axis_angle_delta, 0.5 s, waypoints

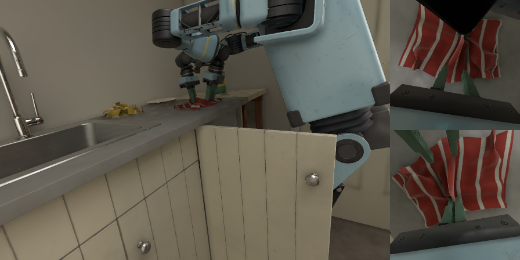R 513 -40 934, -18 2 -98, 11 99 0, 4. L 412 -31 948, 34 -2 -94, -10 -100 -1, 33. Base. Camera -70 836 1064, 54 -80 -26, -84 -53 -12

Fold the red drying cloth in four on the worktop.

right position: 0.0 0.0 -0.1; rotation: 0.33 0.88 -0.35 0.1; gripper: 0.0
left position: -0.1 0.1 -0.7; rotation: -0.72 0.48 -0.50 0.2
base: 0.0 0.0 0.0
